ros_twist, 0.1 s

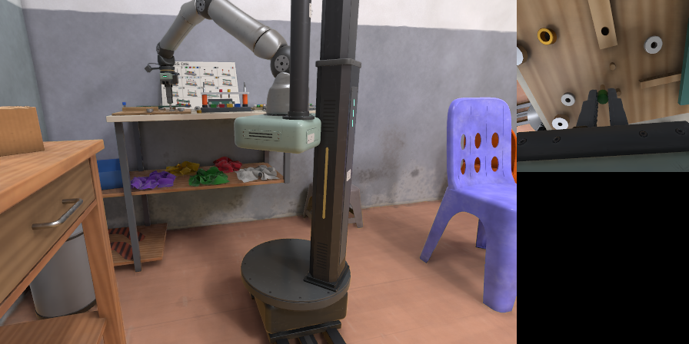R 683 -60 856, 0 0 -100, 58 -81 0, 14. Base. Camera -402 906 876, 51 -82 -26, -85 -52 -1

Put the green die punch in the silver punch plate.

twist: {linear: {x: 0.009, y: -0.056, z: 0.106}, angular: {x: 0.00, y: 0.00, z: 0.00}}
gripper: {position: 0.000}
cmd_vel: {linear: {x: 0.000, y: 0.000}, angular: {z: 0.00}}
